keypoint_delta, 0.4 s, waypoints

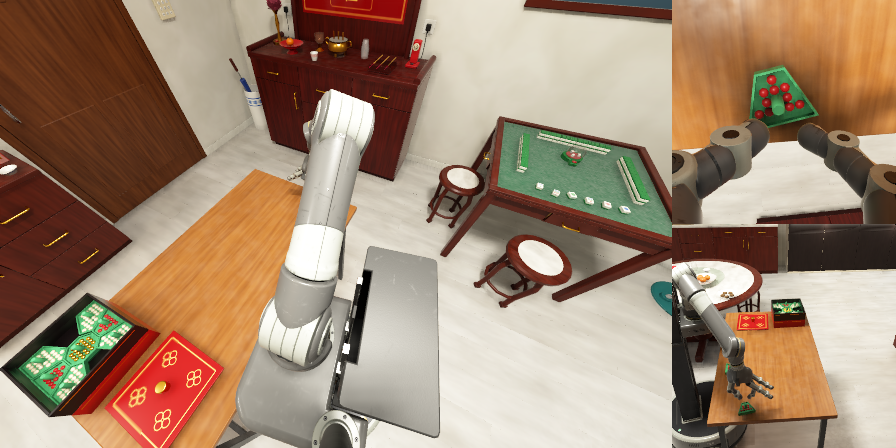R -88 710 732, -8 100 5, -85 -9 52, 21, tips 0 -24 176, 30 125 157, 0 21 178, -30 124 157. Base. Head -76 53. Camera 811, 0 80 60, 100 0 0

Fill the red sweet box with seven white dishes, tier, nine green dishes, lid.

R499541499497500503504501498t500500500i500500500m500500500r500499501 B500500500
